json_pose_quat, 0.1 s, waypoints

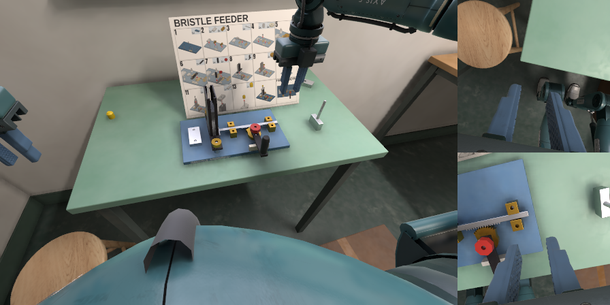R 541 -280 958, 0 0 -100, 1 -100 0, 28. L 400 301 983, 0 0 -100, 0 -100 0, 29. Base. Head -12 50. Camera 105 -16 1257, 63 -13 -77, -21 -98 0
{"right": {"position": [0.541, -0.280, 0.958], "rotation": [0.002, -1.000, -0.004, 0.001], "gripper": 0.028}, "left": {"position": [0.400, 0.301, 0.983], "rotation": [0.001, -1.000, 0.002, 0.000], "gripper": 0.029}, "base": [0.000, 0.000, 0.000], "head": [-0.210, 0.871]}

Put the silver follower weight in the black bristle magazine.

{"right": {"position": [0.541, -0.360, 0.944], "rotation": [-0.001, -1.000, 0.000, 0.003]}, "left": {"position": [0.401, 0.300, 0.983]}, "head": [-0.210, 0.866]}
